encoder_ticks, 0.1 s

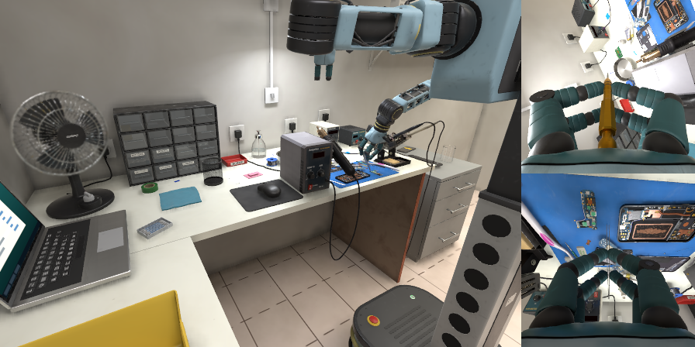R joints 64 27 -105 102 37 -68 -1, 437 -58 832, 36 1 -93, -4 100 0, 0, tips 19 -7 131, 19 7 130, -19 9 131, -19 -8 131. L joints 83 84 -71 135 -93 57 -164, 459 200 1170, 55 -42 -72, -57 44 -69, 4, tips 19 10 109, 19 -11 109, -19 -6 108, -19 6 108. Torso joints 785. Base. Camera -331 857 1214, 82 -42 -39, -46 -89 -2
2776,2359,853,3207,2474,1269,2035,0,19,-7,131,19,7,130,-19,9,131,-19,-8,131,2993,3008,1245,3582,988,2692,186,4,19,10,109,19,-11,109,-19,-6,108,-19,6,108,785,0,0,2048

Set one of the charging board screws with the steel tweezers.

2776,2359,853,3207,2475,1269,2035,0,19,-6,130,19,5,129,-19,6,130,-19,-4,130,2993,3008,1245,3582,988,2692,186,0,19,5,106,20,-3,104,-19,0,103,-19,0,103,785,0,0,2048
